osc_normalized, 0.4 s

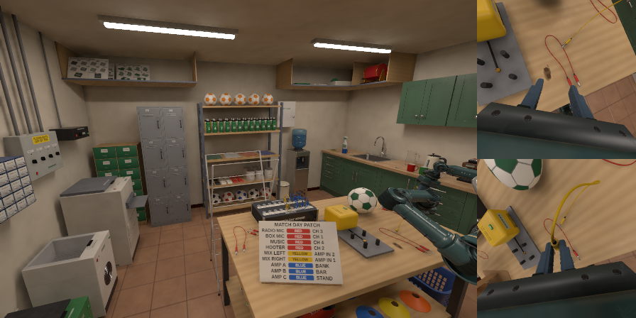R 529 -258 312, 28 20 -94, -33 -90 -29, 13. L 396 -27 249, 41 -32 -85, -55 -84 5, 50. Base. Camera -309 1246 862, 93 -28 -23, -29 -96 -1

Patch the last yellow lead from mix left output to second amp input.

[-0.007, -0.111, 0.640, -0.576, -0.409, 0.336, 1.00, 0.201, -0.558, -0.243, -0.121, -0.236, -0.228, 0.10, 0.000, 0.000, 0.000]
